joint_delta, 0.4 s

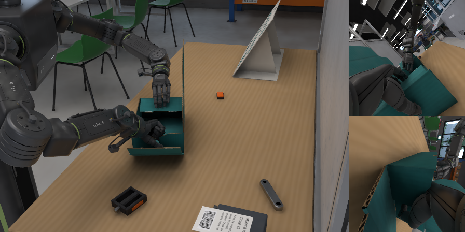R joints 56 61 -90 120 24 -27 -21, 483 -148 31, 74 -7 -67, -1 99 -12, 0, tips 18 31 90, 16 42 92, 6 39 52, -9 36 47, -18 35 42. L joints 51 49 -72 98 128 -42 -77, 457 61 63, 2 -49 -87, -3 87 -49, 67, tips 13 0 105, 18 -80 106, 4 -80 105, -11 -76 102, -23 -79 90. Torso joints 683. Base. Camera 541 -1119 664, -2 88 -48, 100 0 -4

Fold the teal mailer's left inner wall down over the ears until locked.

R493500502493492511502500t503519486i503488492m500499501r500500500l501499501 L615485382526343513685480t500493500i500503500m499502500r500501500l500501500 T499 B500500500
